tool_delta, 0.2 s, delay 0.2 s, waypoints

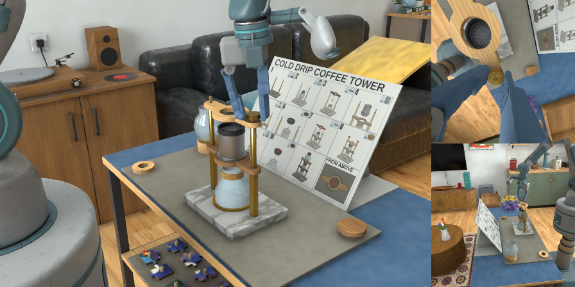R 73 283 808, 9 100 -1, 99 -9 -8, 27. Base. Camera 542, -2 39 92, 100 4 0

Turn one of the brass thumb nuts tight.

R494498500500495560494 B500500500
